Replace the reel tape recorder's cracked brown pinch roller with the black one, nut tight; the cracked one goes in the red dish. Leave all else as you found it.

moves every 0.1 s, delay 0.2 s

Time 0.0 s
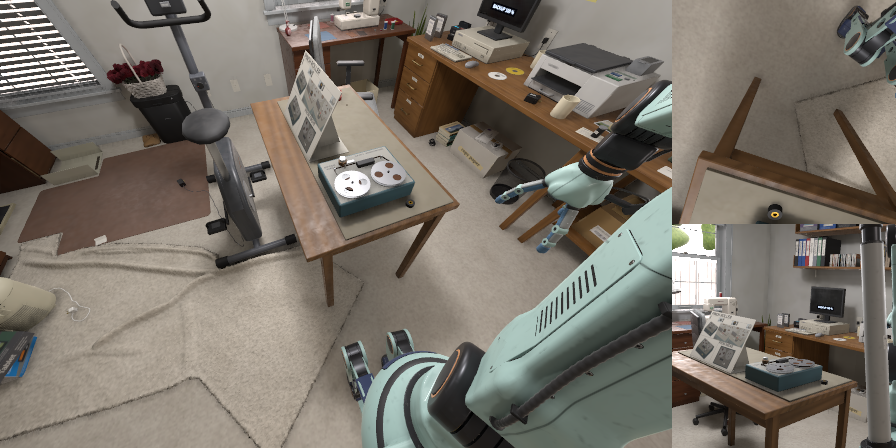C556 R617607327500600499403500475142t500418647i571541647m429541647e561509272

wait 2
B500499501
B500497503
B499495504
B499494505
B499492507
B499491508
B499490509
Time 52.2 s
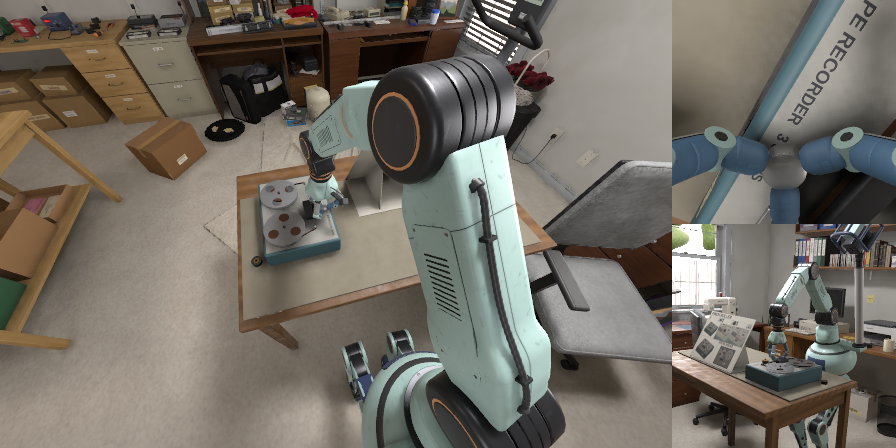C556 R489645364500600500403500475021t500481632i516510632m485509632e524531302

R498479504500500500500i507504500
R492478517t500495501i505502500m494503500
R486485531t500499501i502501500
R482494540m499500500
R482502540
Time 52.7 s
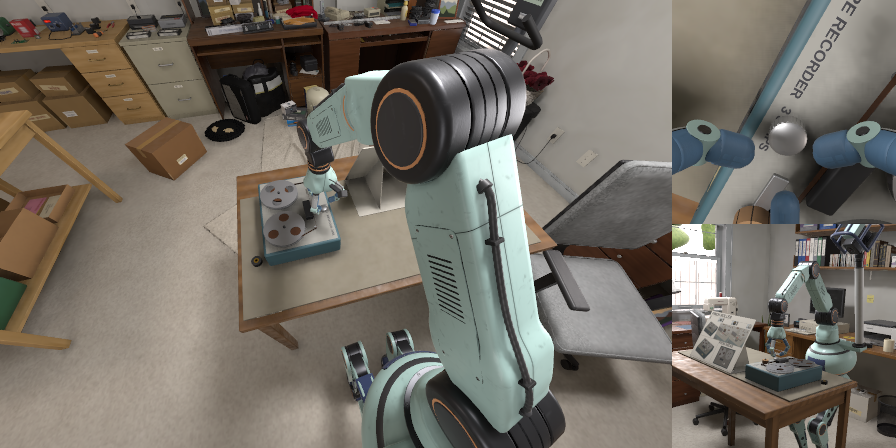C556 R488638367500600500403500475039t500472632i524514632m477514632e524530302

R488512527
R494518513
R497515504
R499509501
hold
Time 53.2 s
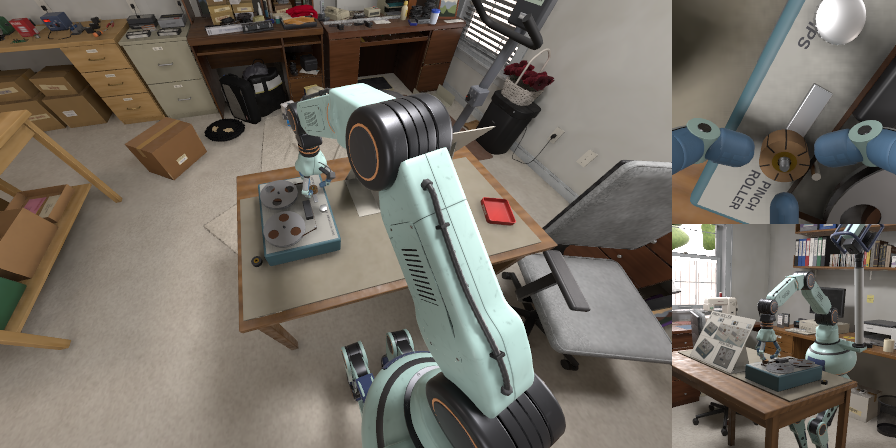C556 R480641383500600499403500475040t500472633i524514632m476514632e518545312

hold
hold
Rt500505500i496497500m504497500
R499501500
Rt500505500i496497500m504498500
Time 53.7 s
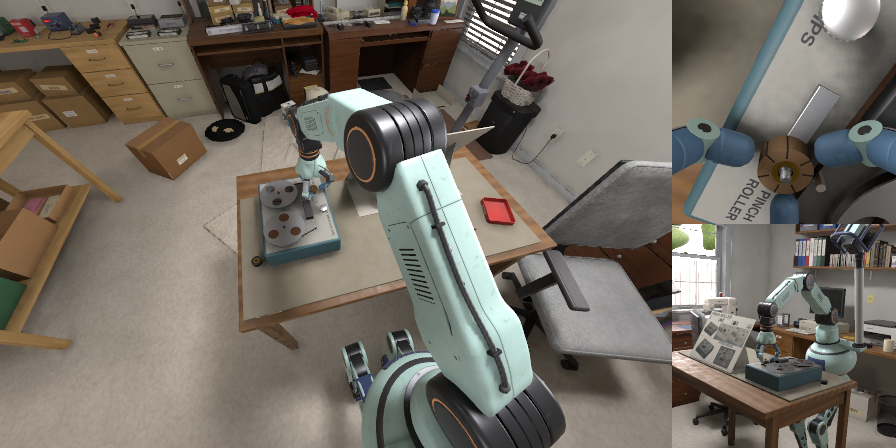C556 R480643383500600500403500475040t500472633i524514632m476514632e518546313

Rt500503500i496498500m504498500
Rt500498500i499500500m504498500
R500499501m504498500
R500495501t500501498i496498498m503498498
R500490500t500505497i493496496m505497496
R500485499t500503498i495497497m503498497
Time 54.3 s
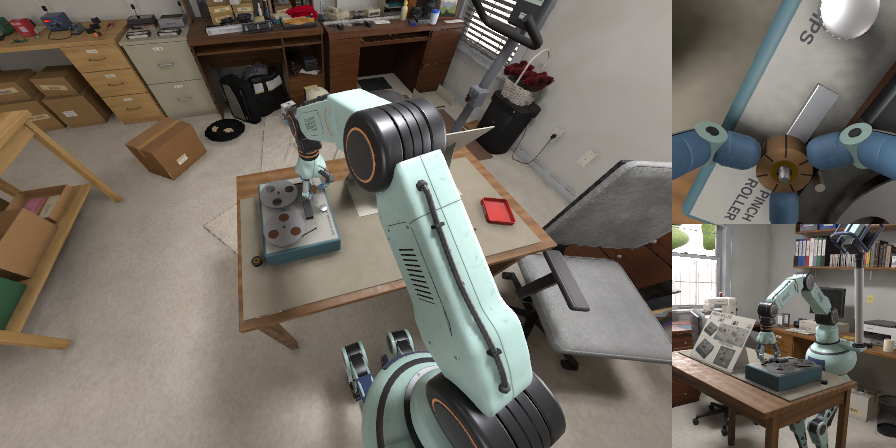C556 R480643383500600500403500475030t500476633i521512633m482511633e518546313

R501482498t500502500
R504482487t500502500i497498499m503499499
R508485473500501500500t500503500i496498499m503498499
R512489459500503500500t500503502i498499503m502499503
R515493450500503500500t500503502i499499503m501499503
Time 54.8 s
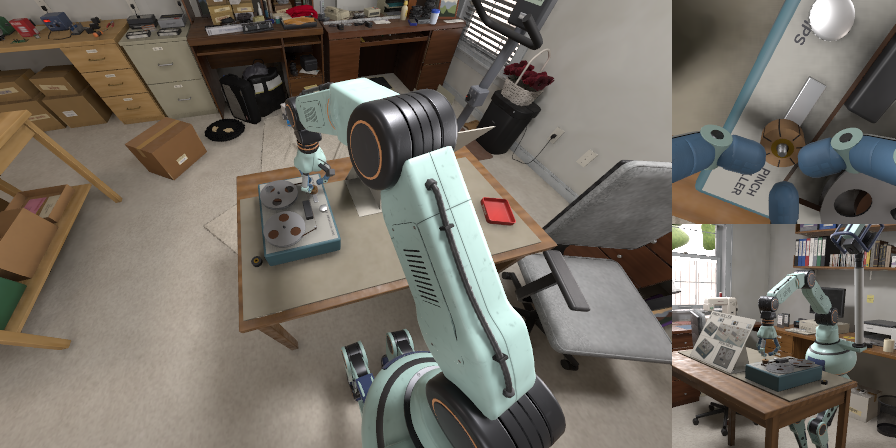C556 R481636381500600500403500475021t500480631i515509630m485508630e519541309

R516496451499503500500t500504501i498499502m502499502
R510499471499502499500t500505500i496498500m504498500
Rt500505500i496498500m504498500
R500501501t500504500i496498500m504498500
Rt500504500i496497500m504498500
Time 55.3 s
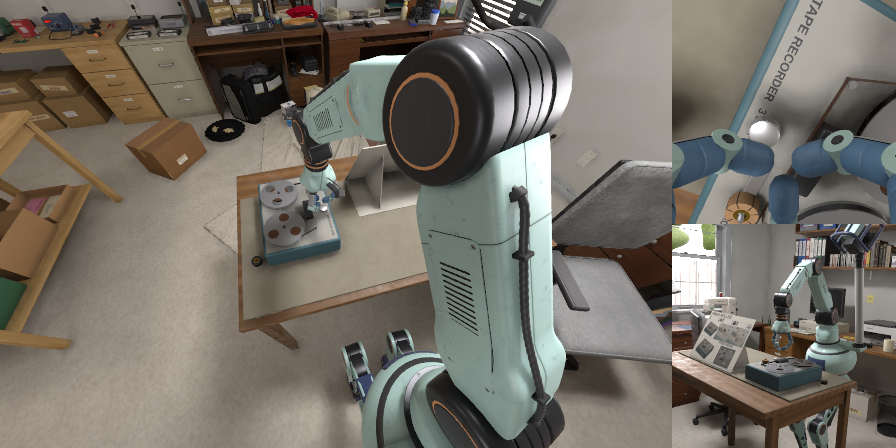C556 R487632360500600501402500480011t500486632i511507632m489506632e526524295

Rt500504500i496497500m504497500
Rt500502500i498499500m502499500
R498501505t500486502i513508500m487508500
R496501513500499500500t500481501i517510499m483510499
R494501519
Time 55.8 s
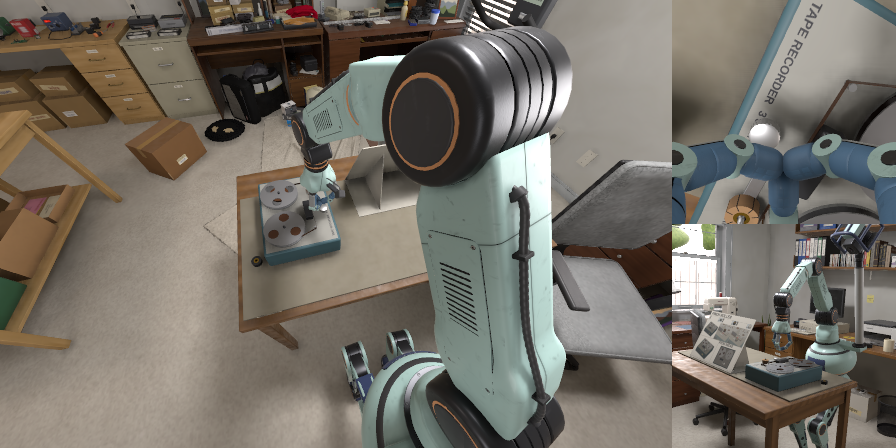C556 R488632359500600500402500480001t500491633i507504633m493504633e526524295

R493502522500499500500t500492499
R493502523500498501500
R493502522
R493502522500499500500
R493502522501499500500
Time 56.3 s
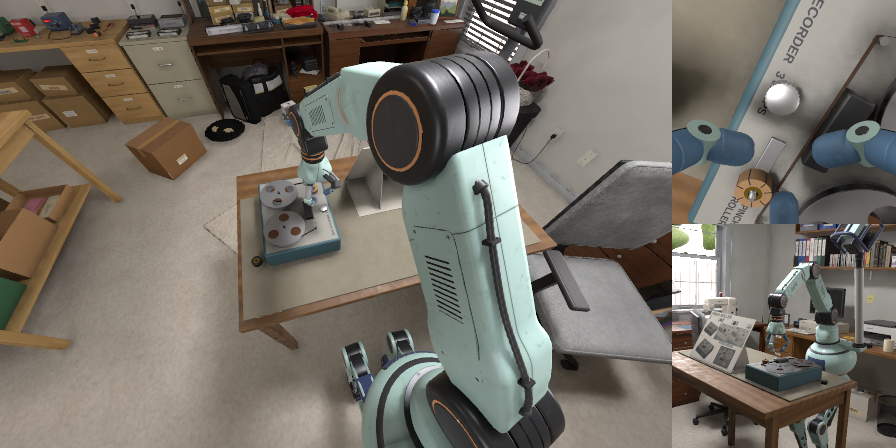C556 R485633369500600500402500478039t500472633i524514632m477514632e523531302

R494504521501499500500
R494507520500498500500
R495512516
R497517509
R499516503
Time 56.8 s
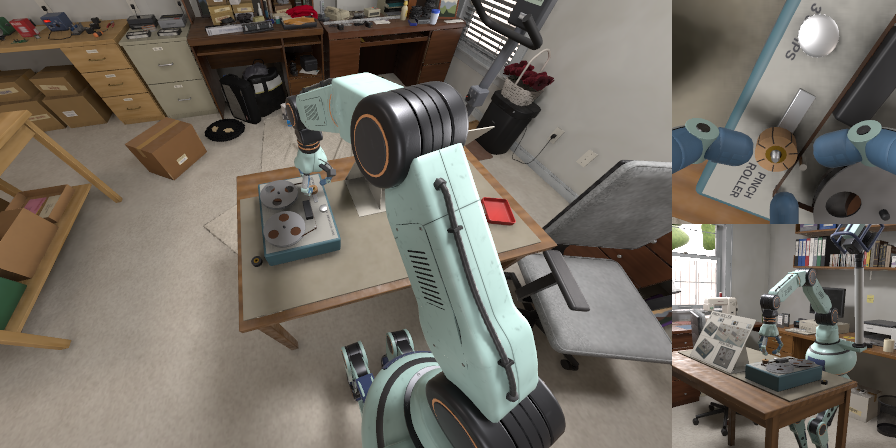C556 R481635381500600500403500475040t500471633i524514632m476514632e519541310

R500514501
R500510500
R500508500
hold
R500502500
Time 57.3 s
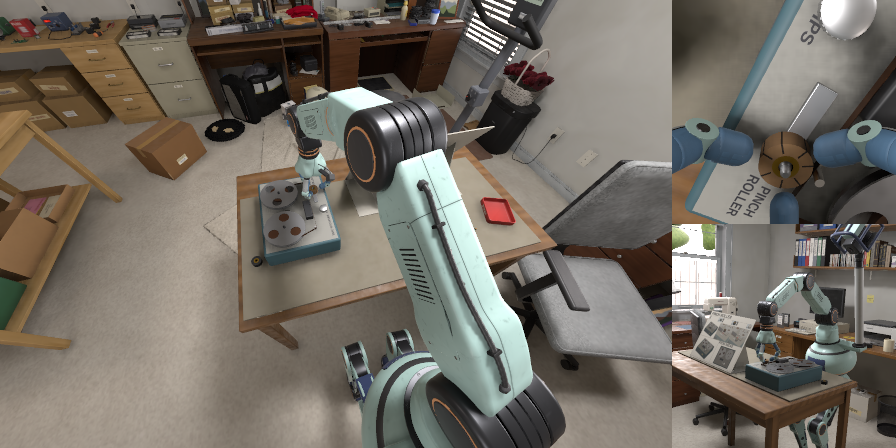C556 R480643383500600500403500475040t500471633i524514632m476514632e518546313

Ri501500501
hold
Rt500503499i500500501m501500500
R500501499t500506499i496498500m504498500
hold
R500501499t500504500i496497500m504497500
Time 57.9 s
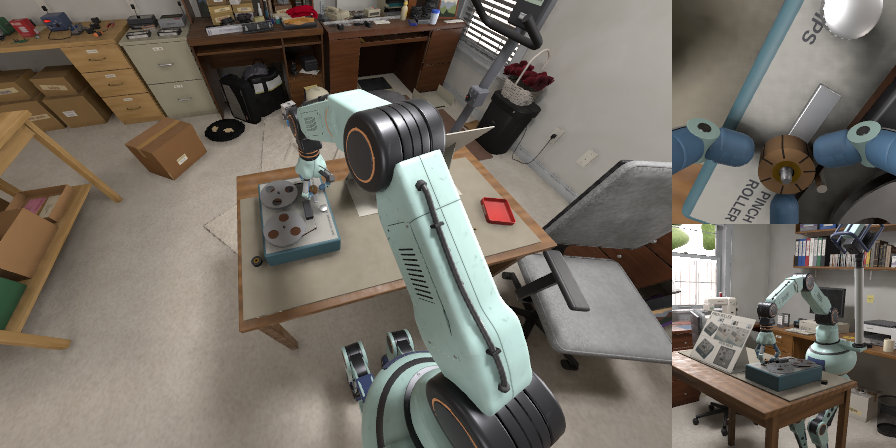C556 R480644383500600499403500475038t500473633i523514632m477514632e518546313

R500500499501500500500t500503500i496497500m504497500
Ri496497500m504497500
Rt500499500i500499500m501500500
Rt500502497i495497496m505497496
Rt500507496i490494493m510494493
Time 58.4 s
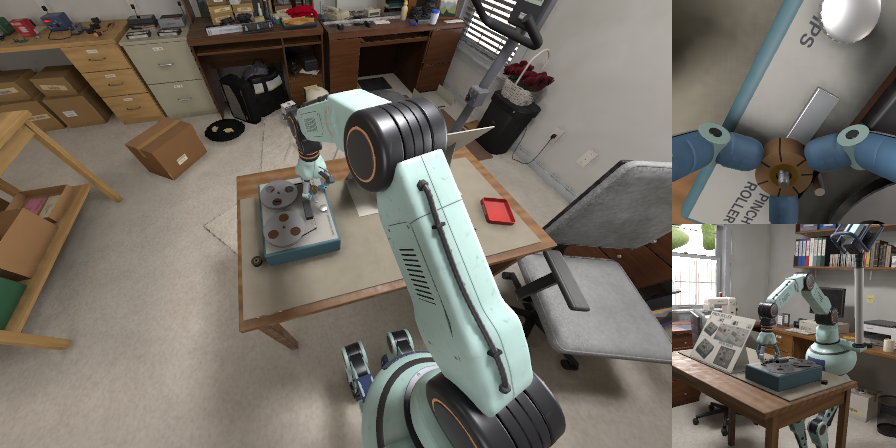C556 R480644383500600500403500475028t500478633i519511633m481511633e518546313

R500499500t500509495i487492491m513493491
R500497500
R501494500i488493493m512494493
R501492500
R500490500
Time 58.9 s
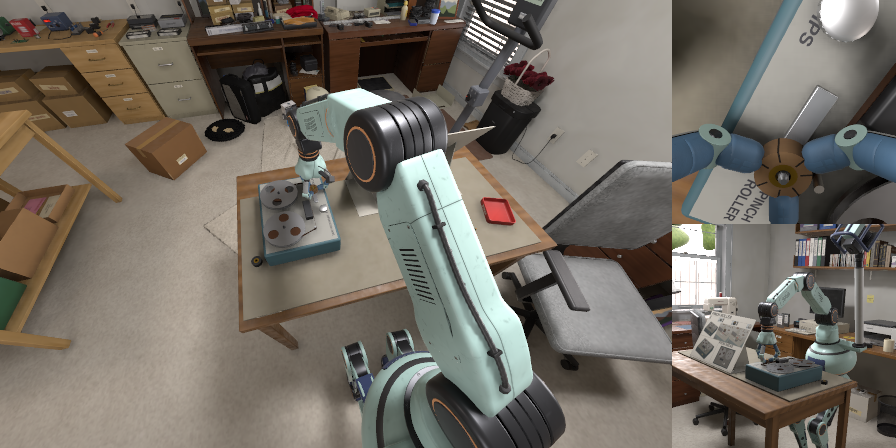C556 R480643383500600500403500475026t500478631i518510631m482510631e518545312

R500489500m511493493
R500489500
R500490500
R500493500
hold
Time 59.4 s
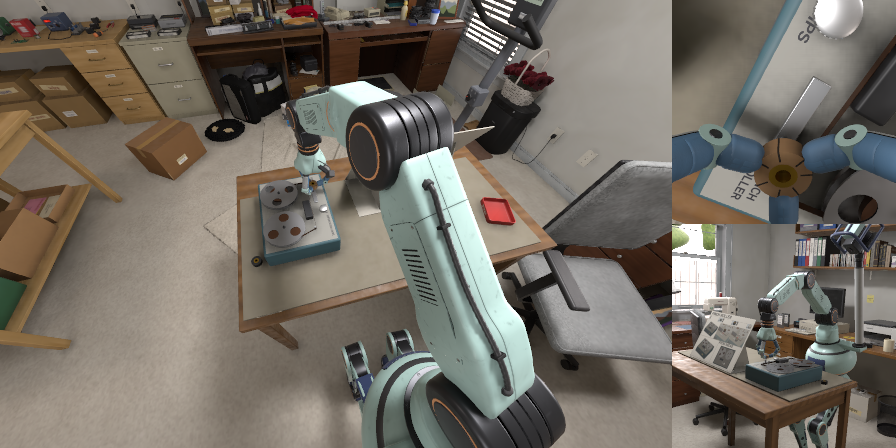C556 R480638383500600500403500475026t500478632i518510632m482510631e519543311

R500499500
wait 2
R502497493
R505492482500501500500
R509489468500502500500
R513491456500503500500
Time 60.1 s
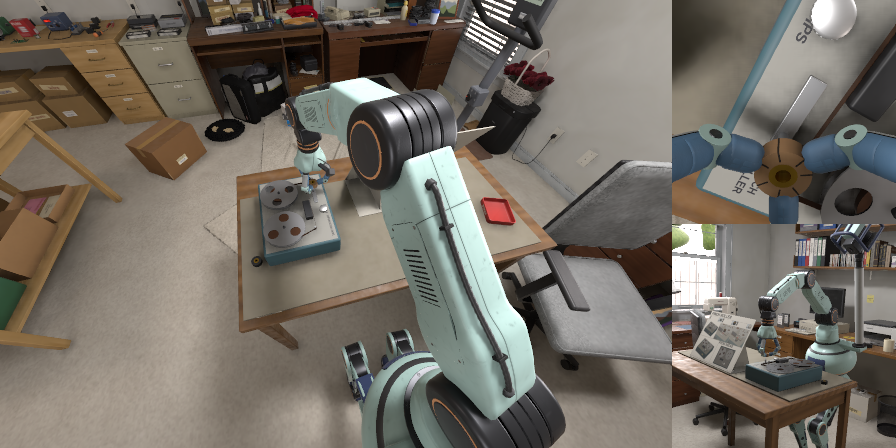C556 R480636382500600500403500475026t500478632i518510632m482510631e519542310

R516495448500503500500
R519498445499503499500
R527500450499504499500
R537501458499504500500
R547501471499503500500
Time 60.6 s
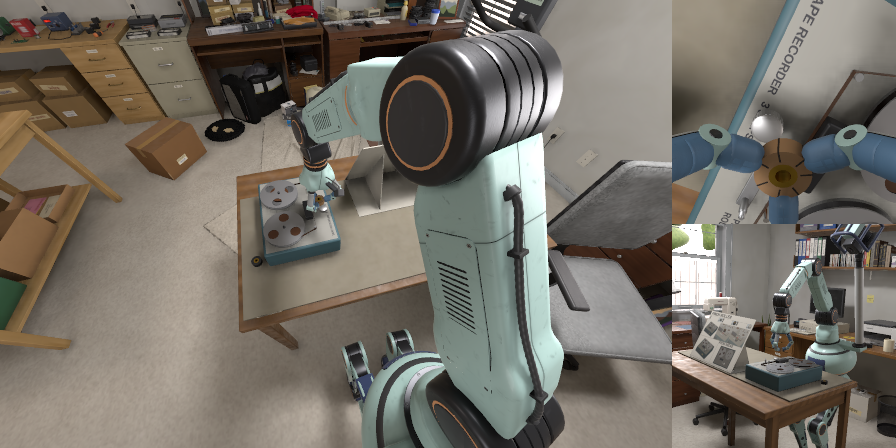C556 R488632358500600501402500480026t500478632i518510632m482510631e526524294

R555502484499503500500
R558503496499504499500
R560503503499504499500
R560503506500504499500
R559504508500503499500
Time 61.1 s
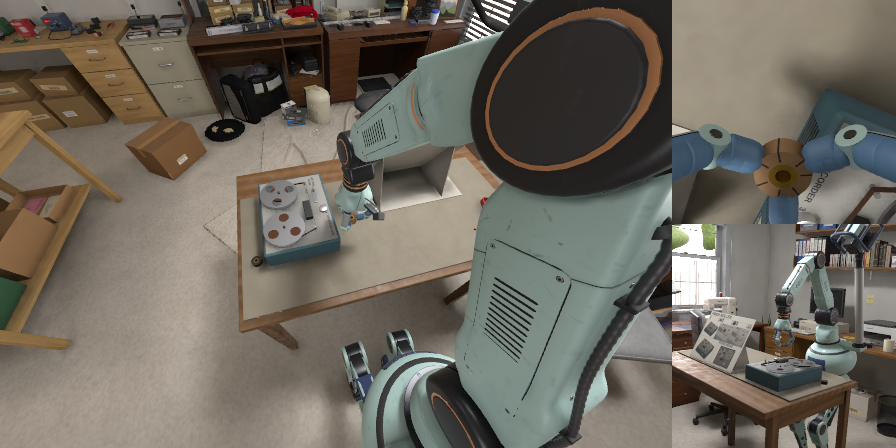C556 R514633345499600500401499487026t500478632i518510632m482510631e538514283

R559506510500503499500
R559507512500504499500
R558508513500504499500
R558509513500503499500
R558509514500503499500
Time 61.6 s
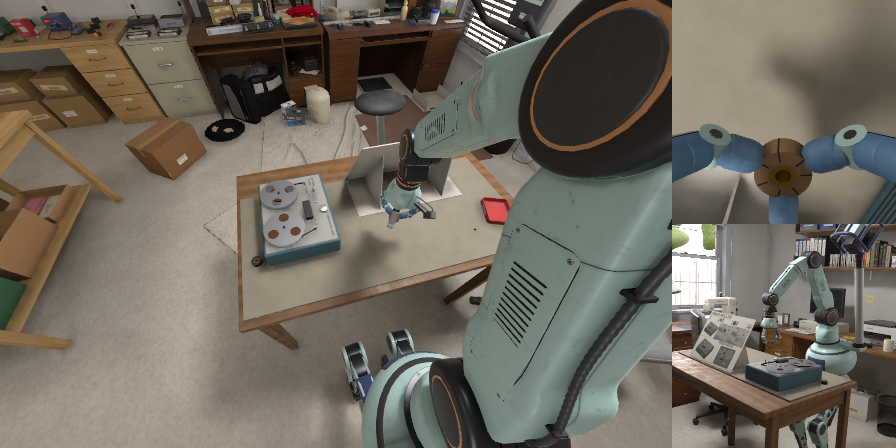C556 R546636349499600500400499494026t500478632i518510632m482510631e547514285

R557509515500504499500
R558510516500504499500
R557510515501503499500
R557510515501503499500
R558510515500503499500
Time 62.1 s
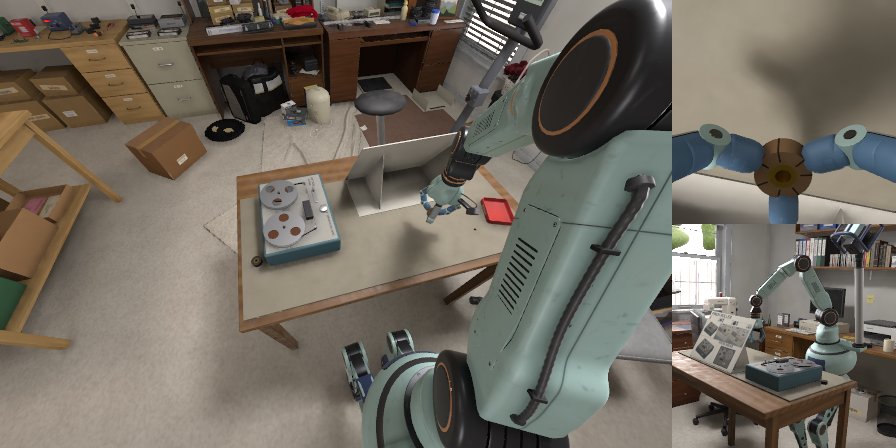C556 R578641356499600499400499501026t500478632i518510632m482510631e558520295

R558511515500504499500
R557511514500504499500
R557510514500503499500
R557509515501503499500
R556510514501504499500
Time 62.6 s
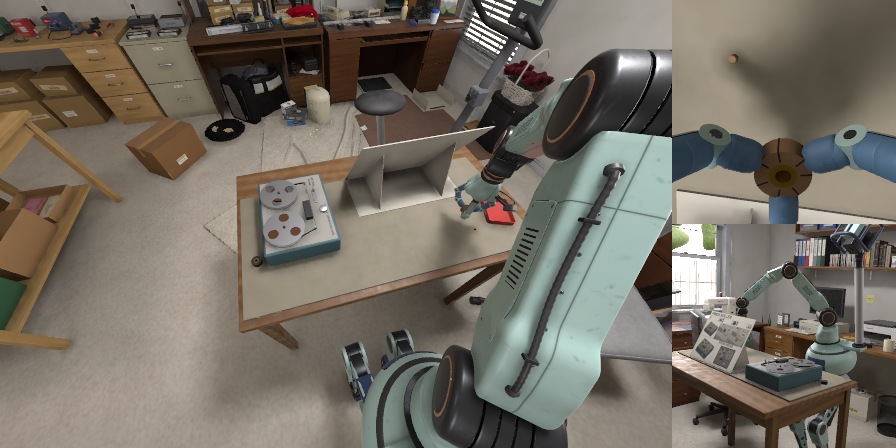C556 R609647364499600499400499507026t500478632i518510632m482510631e574531304

R553510513500503499500
R544508511500503499500
R533506508
R520503505501501500500
R508501502
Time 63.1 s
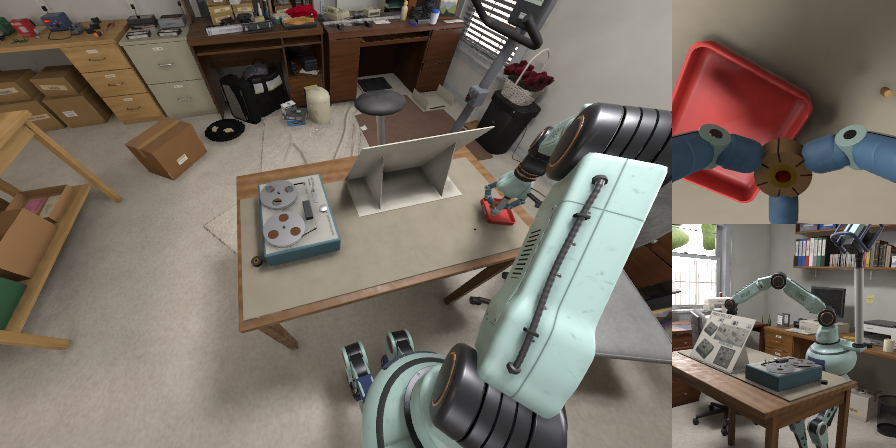C556 R638652371500600499401500513026t500478632i518510632m482510631e590547311

Ri488493492m510492493
R500500500500500499500
hold
hold
R499502504
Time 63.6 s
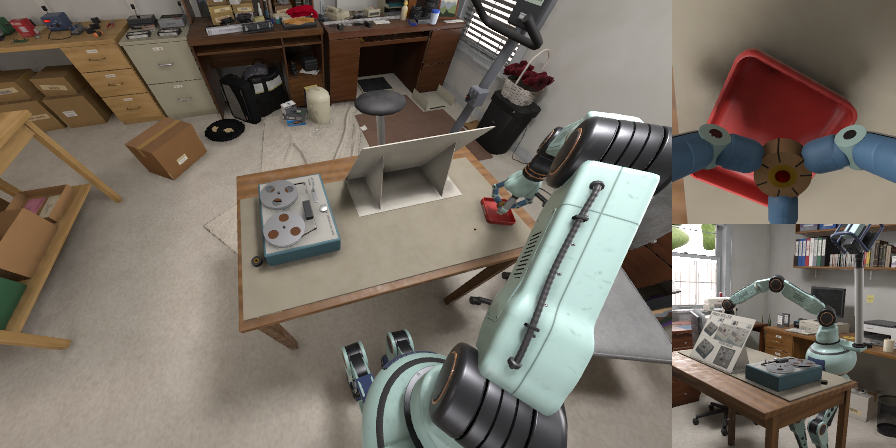C556 R643653372500600500401500514026t500478632i518510632m482509631e594551312

R500506508
R501511508500499500500
R501514504
R500516501
R500516500
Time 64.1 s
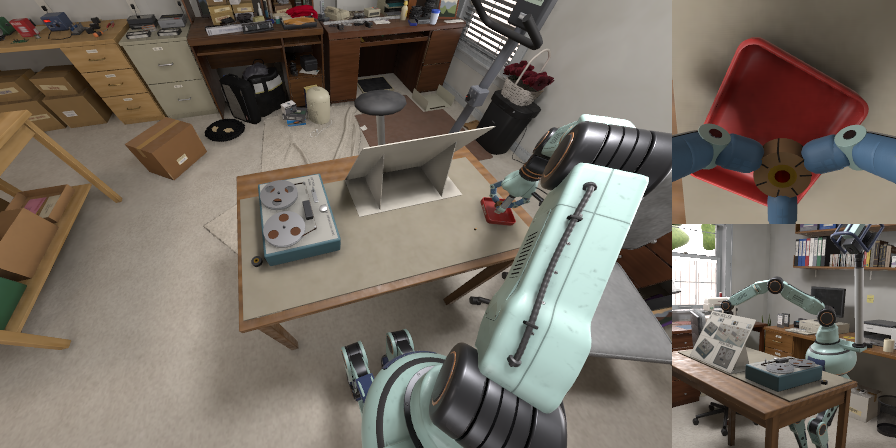C556 R643655375500600500401500514026t500478632i518510631m482509631e594554313

R500514500
R500509500
R500504500
hold
hold
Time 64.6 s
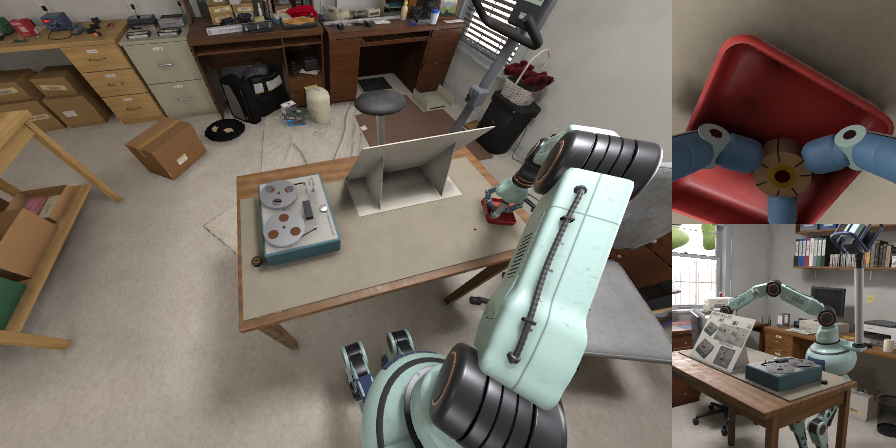C556 R643663375500600500401500513026t500478632i518510631m482509631e596558315

Rt500506497i492495495m508495495
Rt500502499i497499499m502498499
R500500500t500499500i501501500m499501500
R500498500t500496500i503502500m497502500
R500492500t500496500i503502500
R499485499m498501500
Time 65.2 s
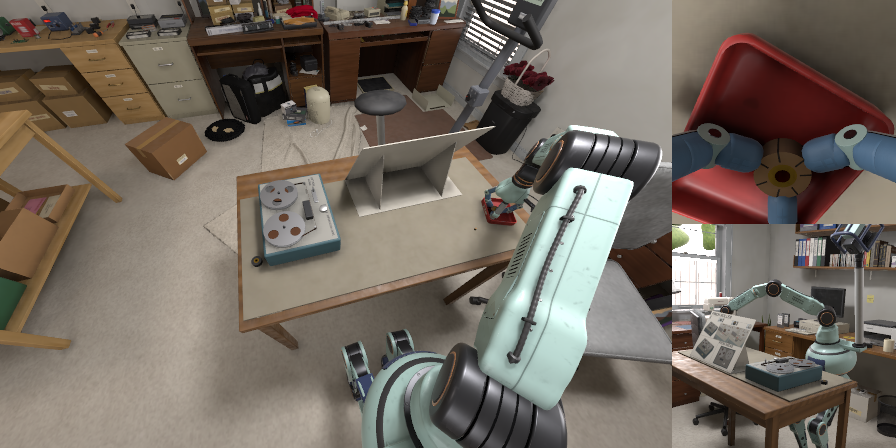C556 R644663375500600500401500513028t500477632i519510632m481510632e596558315

R497476498i502501500m498501500
R491471497m498501500
R474473493500502500500t500500501i501501501m499502501
R456480487500503500500t500500501
R447487484500504500500
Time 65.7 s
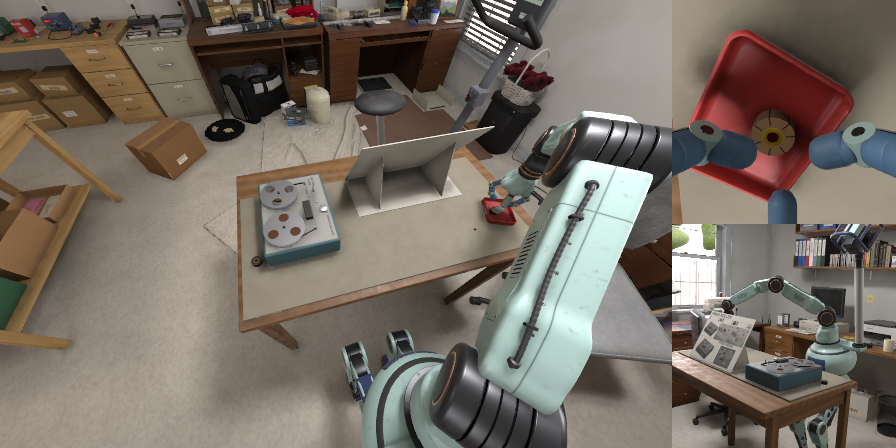C556 R640652374500600500401500514035t500474632i522512632m478512632e593552313

R444491483500505501500i501501500
R444493483499504501500
R443493483499504501500
R443494483499504501500
R443494483499504501500
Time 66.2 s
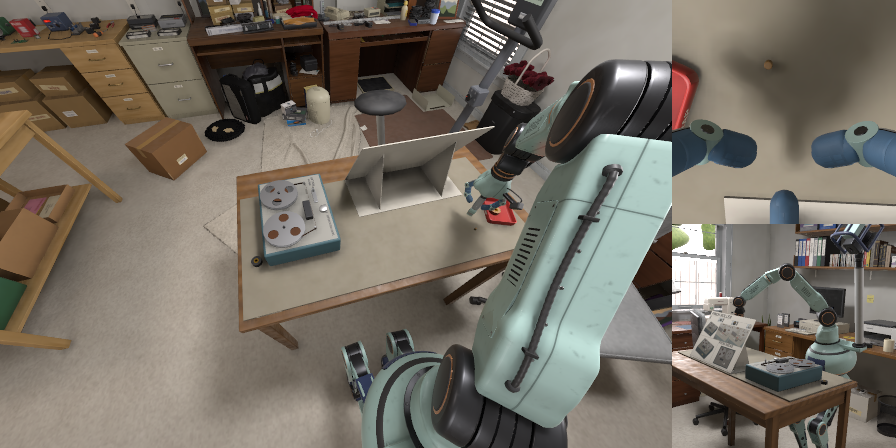C556 R611645365501600500402500521037t500474633i523513633m478513633e576532305

R443493483500505500500
R442493483500505500500
R442493483499504501500
R443494483499504501500
R444494484500504501500
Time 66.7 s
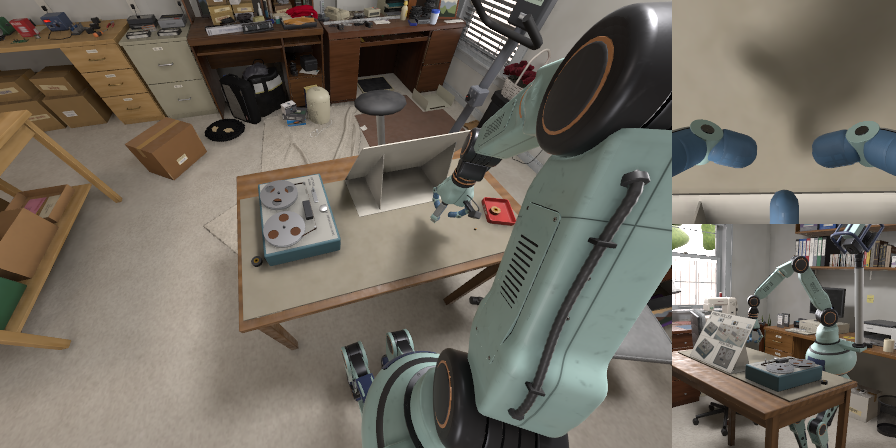C556 R579642356501600501404501530037t500474633i523513633m478513633e559521295

R442494483500504501500
R442493483499504501500
R443493484499504501500
R443494484499505502500
R442494484500505502500
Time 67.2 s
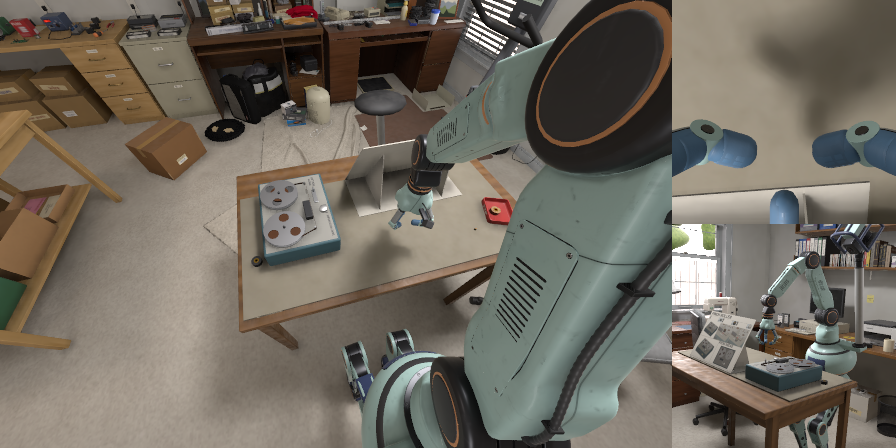C556 R548638346501600500407501537037t500474633i523513633m478513633e548514285

R442495485500504501500
R442496487499504501500
R441498489499504501500
R440499490500504501500
R440500490500504501500
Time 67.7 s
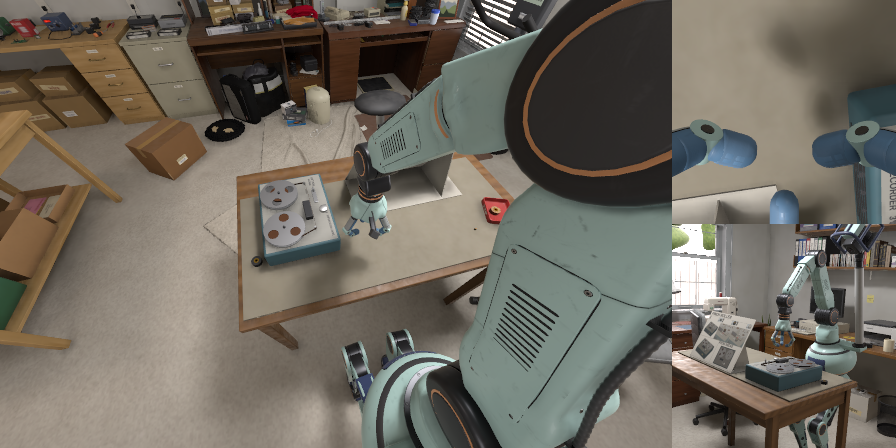C556 R517635338501600500411501545037t500474633i523513633m478513633e540512279

R440500491499504501500
R440500491499504501500
R440500491500505501500
R440500490500505501500
R440500491499504501500
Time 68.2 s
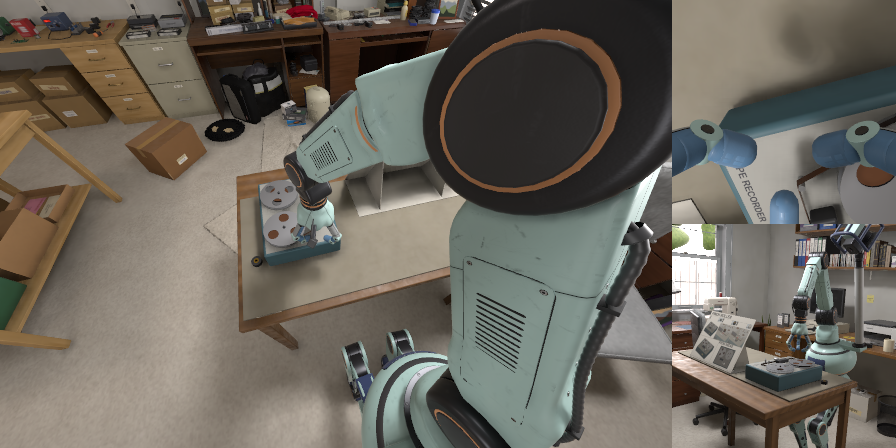C556 R484635332501600500414501552037t500474633i523513633m478513633e529515281

R440501492499504501500
R440502491500504501500
R442504491500504501500
R443508491500504501500
R453521494500503501500
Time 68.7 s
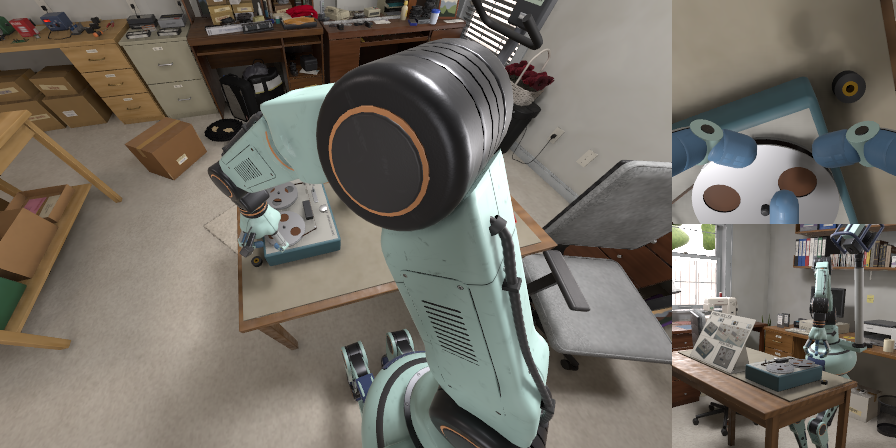C556 R452635327501600500419501559037t500474633i523513633m478513633e513523285

R466533496500502501500
R483535499
R496529501
R501517501
hold
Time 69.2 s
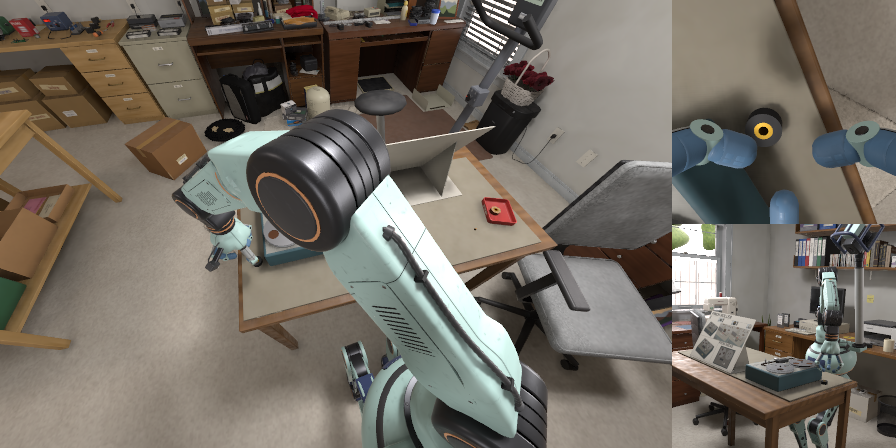C556 R433649324501600500422501562037t500474633i523513633m478513633e497537288

hold
hold
R505504500500498500500t500495500i504502500m496502500
R509509499500497500500
R507513499500497500500
R502516500m498501500
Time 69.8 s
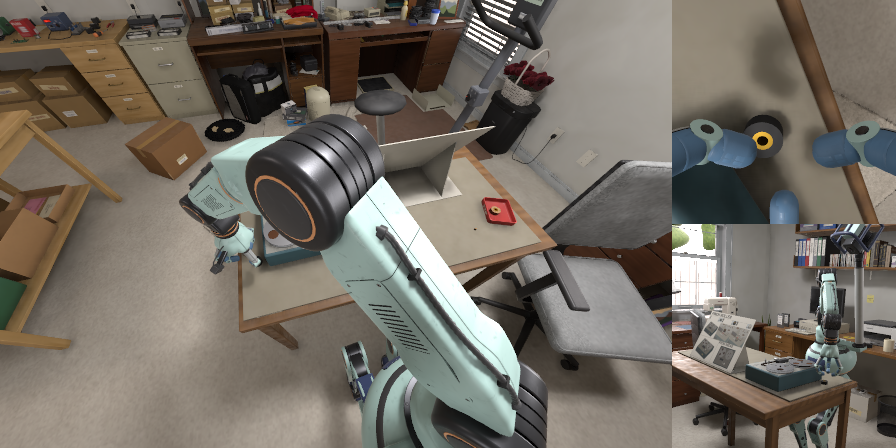C556 R434652324500600500421500561039t500473633i524514633m477514633e496539289

R500515500500500500500
R500512500
R500511500
R500509500
R500507500
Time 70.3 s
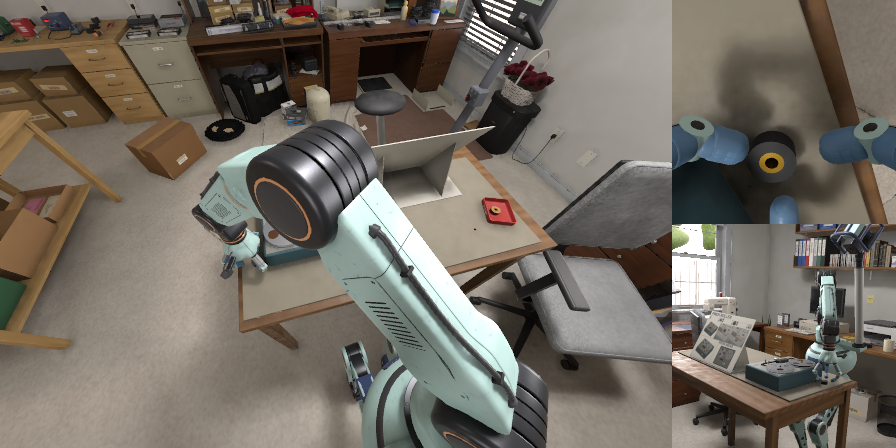C556 R436660324500600500420500559046t500469633i527516633m473516633e494541291

R500505500
R500503500
hold
hold
hold
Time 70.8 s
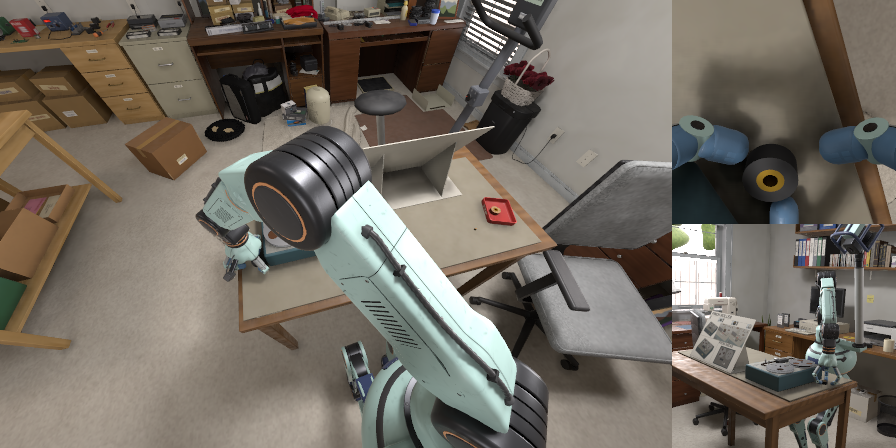C556 R436663324500600500420500559046t500469633i527516633m473516633e493543292

Rt500504500i495498500m505497500
R500499500
Ri496497500
Rt500506500i496497500m505497500
Ri496497500m505497500
Rt500499500i495498500m501500500
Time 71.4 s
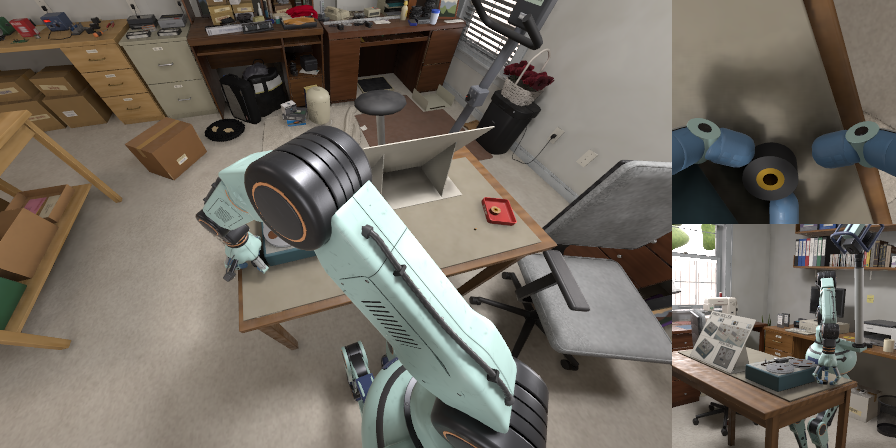C556 R436663324500600500420500559037t500473633i523513633m478513633e493543292

Ri495498500
Ri495497500m499499499
Ri496497500
Ri496497500
Ri495497500
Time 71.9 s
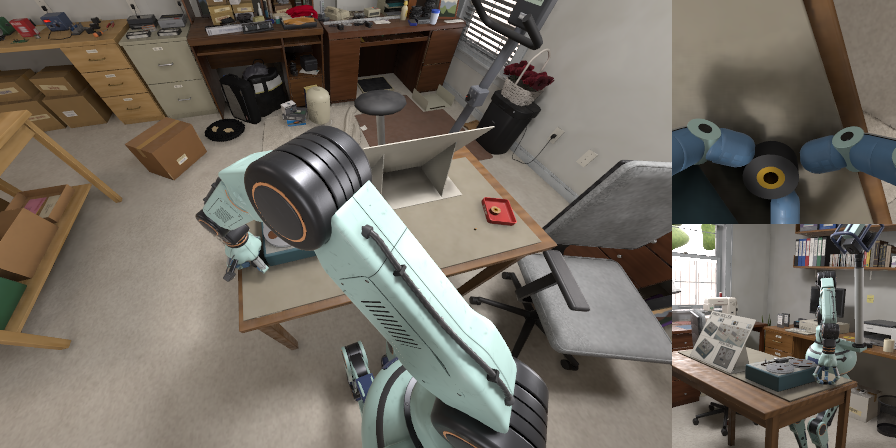C556 R436663324500600500420500559031t500472633i516509633m479513633e493543292

Ri495497500
Ri495497500
Rt500504499i498499498m503498499
Rt500506498i496498496m506497497
Rt500506498m506496497
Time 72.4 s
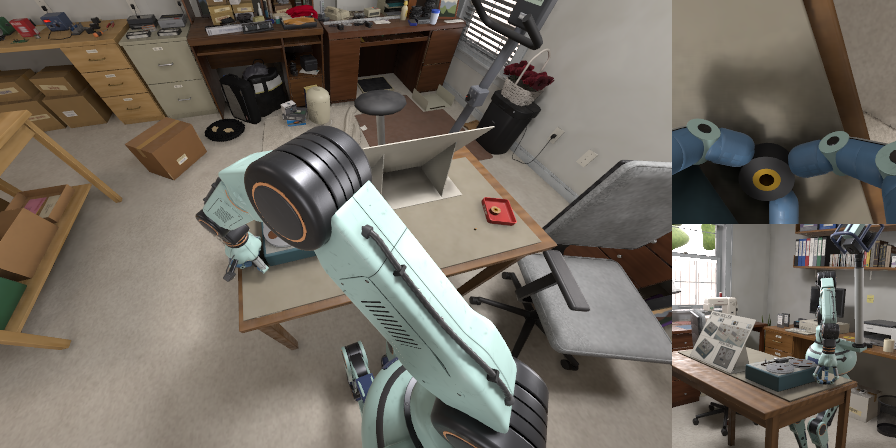C556 R436663324500600500420500559027t500472633i510506633m478512633e493543292

Rt500506497i496497496m507495496
Rt500507497i495497496m508494495
hold
hold
Ri496497497
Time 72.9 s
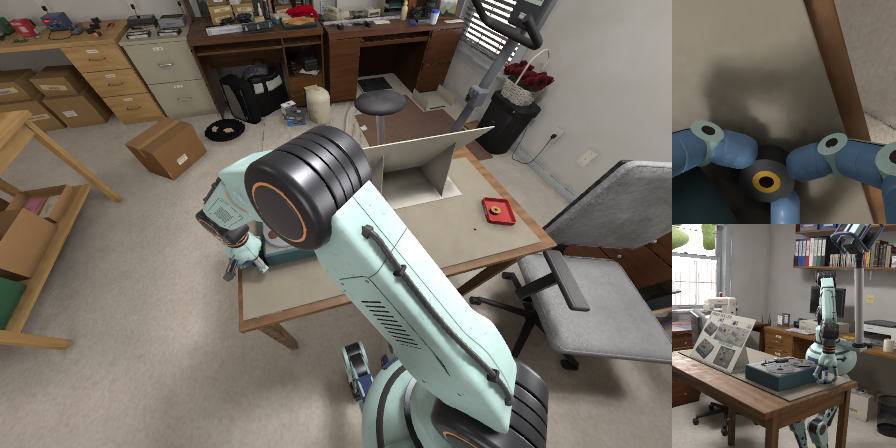C556 R436663324500600500420500560025t500474633i509505631m480513633e493543292

R499500500
hold
hold
R500498499
R500494499
R500486499
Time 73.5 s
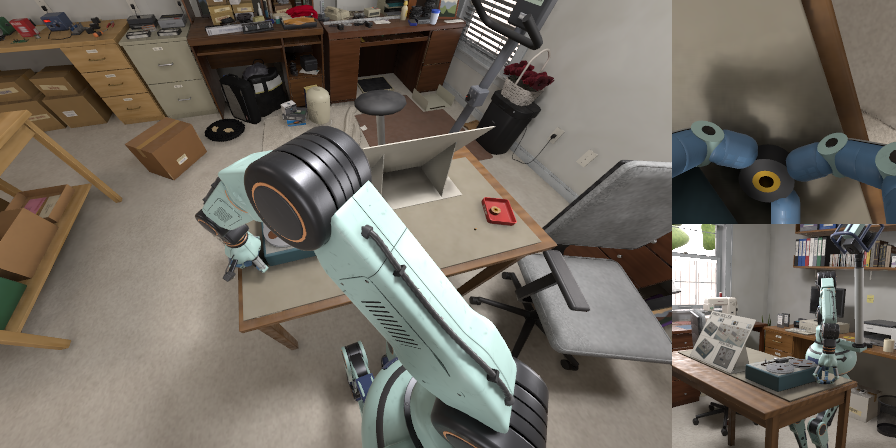C556 R436663324500600500420500560024t500474633i509505631m480513633e493543291

R500476500
R499464500
R499454499t500508496i495498498m508493495
R504451505500497500500m509493494
R513454516500493500500
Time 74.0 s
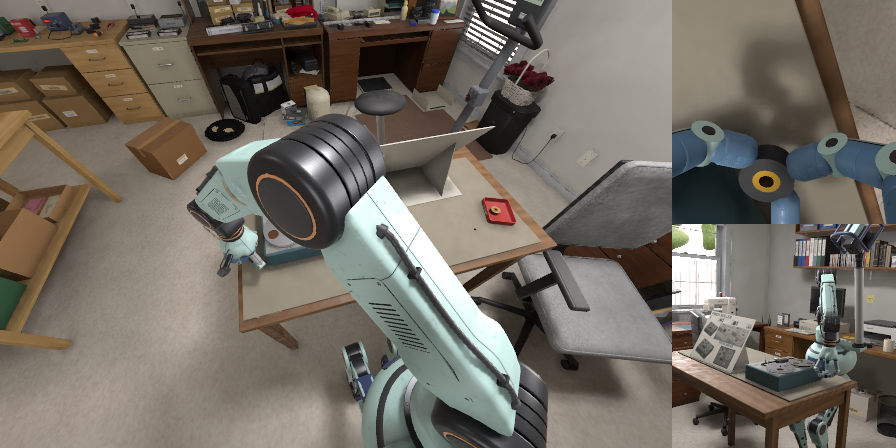C556 R435653324500600500420500560024t500474633i509505631m480513633e496538289

R522467529500488500500t500509495i494497496m510492493
R530484539500483499500m510491493
R534496545500481499500i493496495m511491492
R534500546500481500500i493496496
R535500547500480500500
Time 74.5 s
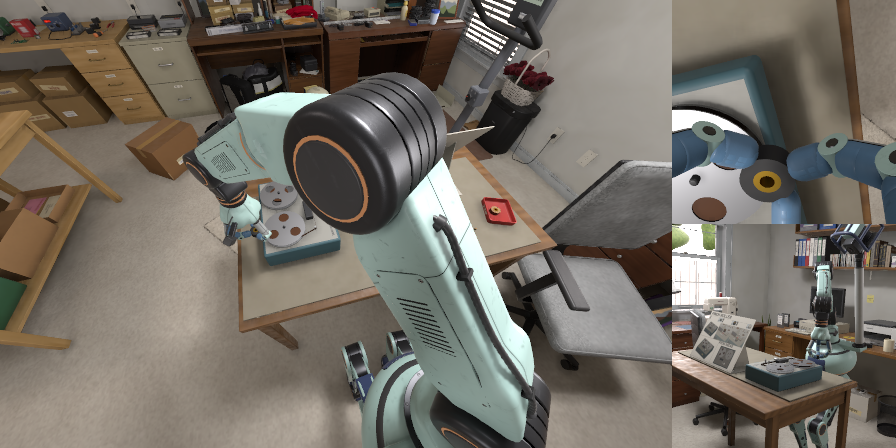C556 R444633335500600500410500545024t500475633i509506632m480513633e506530289

R535500546501480500500
R536500546501480499500
R535500546501480499500
R533501544501481500500
R531503542501482500500
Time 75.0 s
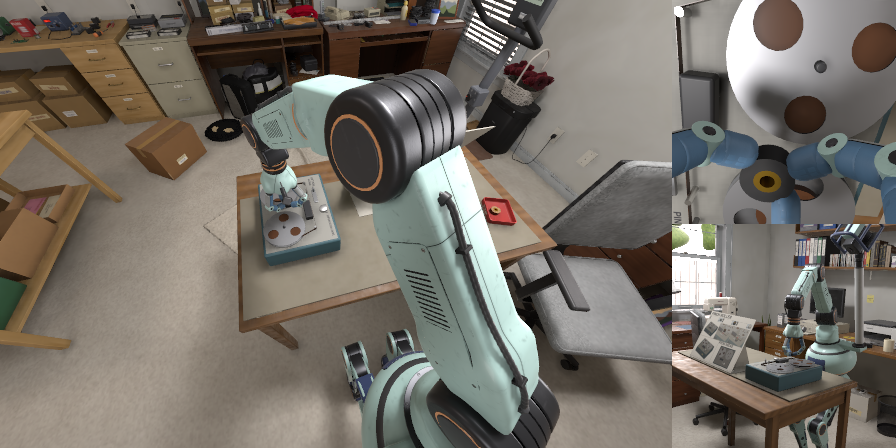C556 R463633360500600500400500509024t500475633i509506632m480513633e514533299

R528504536501484499500
R521505528501488499500
R512504517501492500500
R505502508
R501500502t500509494i494497496m511490492
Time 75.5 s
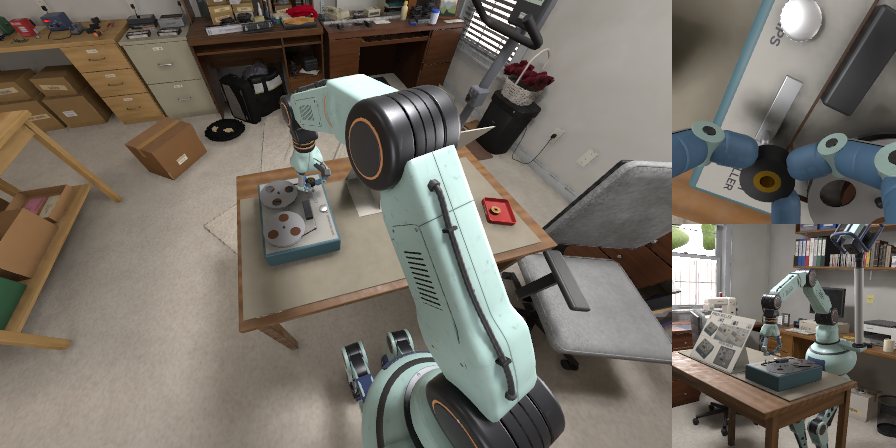C556 R479634381500600500402500478024t500475633i509506632m480513633e519541309

hold
hold
R499500500500483500500
R499500499500465499500
R500500499500453499500
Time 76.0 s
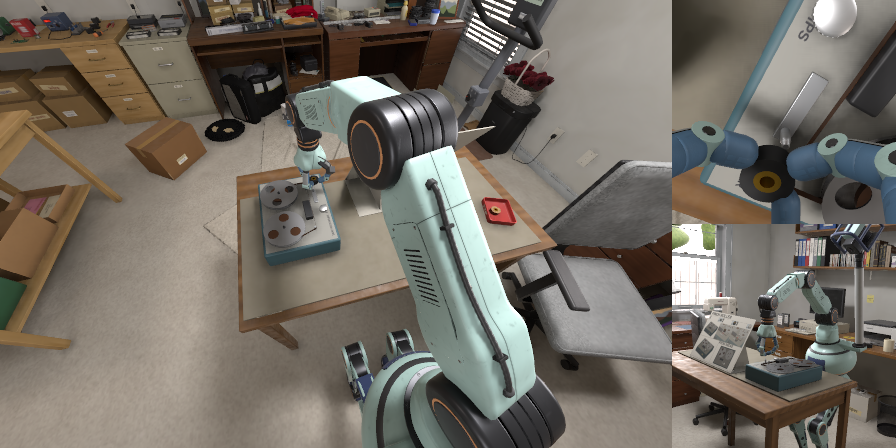C556 R480635383500600500403500475024t500475633i509506632m480513633e519542311

R500500500500446500500
R500500500500443500500
R500500500501443500500
R500500500501448500500i494498497
R500500500500456500500
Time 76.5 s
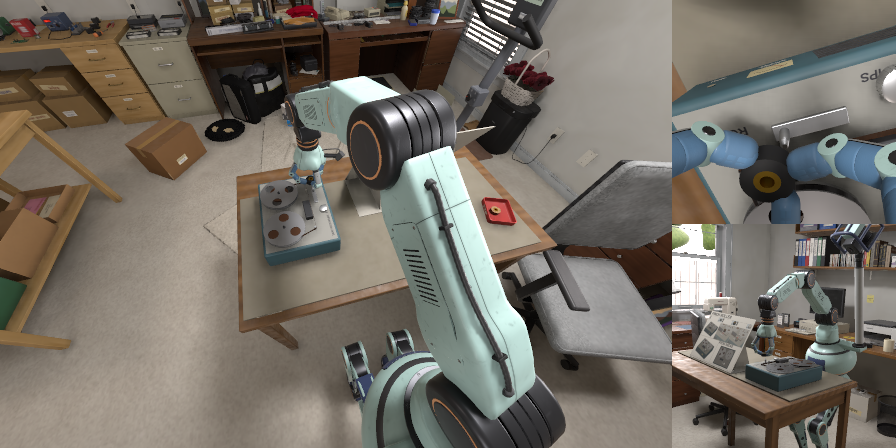C556 R480635383500600500458500409024t500475633i509506632m480513633e519543311

R500500500500473500500
hold
Rt500508495i496498498m509490493
Rt500507496i497499499m507491494
R501500500500500500500
